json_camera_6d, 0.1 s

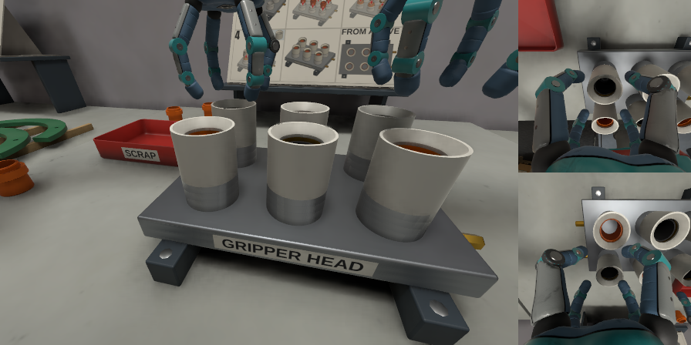R 144 -81 168, 0 85 52, -55 -44 72, 66, tips 0 -40 123, 40 0 123, 0 40 123, -40 0 123. L -33 -109 252, 1 86 51, 84 -28 46, 76, tips 0 45 123, 44 0 123, 0 -44 123, -44 0 123. Base. Head 10 31. Camera 199, 0 -86 -52
{"right": {"position": [0.144, -0.081, 0.168], "rotation": [-0.838, 0.281, -0.467, -0.545, -0.437, 0.716], "gripper": 0.066, "thumb": [0.000, -0.040, 0.123], "index": [0.040, 0.000, 0.123], "middle": [0.000, 0.040, 0.123], "ring": [-0.040, 0.000, 0.123]}, "left": {"position": [-0.033, -0.109, 0.252], "rotation": [-0.539, -0.427, 0.726, 0.842, -0.280, 0.461], "gripper": 0.076, "thumb": [0.000, 0.045, 0.123], "index": [0.044, 0.000, 0.123], "middle": [0.000, -0.044, 0.123], "ring": [-0.044, 0.000, 0.123]}, "base": [0.000, 0.000, 0.000], "head": [0.167, 0.541]}

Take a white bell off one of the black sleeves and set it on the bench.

{"right": {"position": [0.145, -0.081, 0.169], "rotation": [-0.838, 0.281, -0.467, -0.545, -0.436, 0.716], "gripper": 0.066, "thumb": [0.000, -0.040, 0.123], "index": [0.039, 0.000, 0.123], "middle": [0.000, 0.039, 0.123], "ring": [-0.039, 0.000, 0.123]}, "left": {"position": [-0.033, -0.091, 0.262], "rotation": [-0.539, -0.428, 0.726, 0.842, -0.279, 0.461], "gripper": 0.076, "thumb": [0.000, 0.045, 0.123], "index": [0.045, 0.000, 0.123], "middle": [0.000, -0.045, 0.123], "ring": [-0.045, 0.000, 0.123]}, "base": [0.000, 0.000, 0.000], "head": [0.169, 0.538]}
